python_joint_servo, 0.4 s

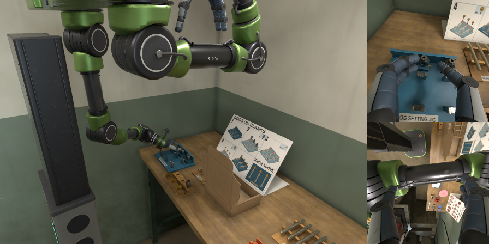R joints 0 78 130 0 112 0, 261 -218 1630, 0 0 -100, 100 0 0, 126, tips 0 -75 146, 12 74 147, -12 74 147. L joints 31 -4 76 70 -77 8, 539 293 942, 84 -12 -52, -13 -99 2, 36, tips 0 26 145, 12 -25 146, -12 -28 147. Torso joints 835. Base. Camera -189 -737 1642, 55 74 -39, 80 -60 0
right.servo_j([-0.006, 1.357, 2.275, -0.005, 1.956, 0.003])
right.gripper.move(0.126)
right.move_thumb(0.000, -0.075, 0.146)
right.move_index(0.012, 0.074, 0.147)
right.move_middle(-0.012, 0.074, 0.147)
left.servo_j([0.547, -0.074, 1.330, 1.222, -1.350, 0.135])
left.gripper.move(0.036)
left.move_thumb(0.000, 0.026, 0.145)
left.move_index(0.012, -0.025, 0.146)
left.move_middle(-0.012, -0.028, 0.147)
torso.move(0.835)
base.move(0.000, 0.000, 0.000)

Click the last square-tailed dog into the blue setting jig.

right.servo_j([-0.007, 1.356, 2.273, -0.006, 1.958, 0.003])
left.servo_j([0.367, -0.315, 1.604, 1.221, -1.211, 0.242])
left.gripper.move(0.040)
left.move_thumb(0.000, 0.029, 0.145)
left.move_index(0.012, -0.028, 0.146)
left.move_middle(-0.012, -0.029, 0.147)
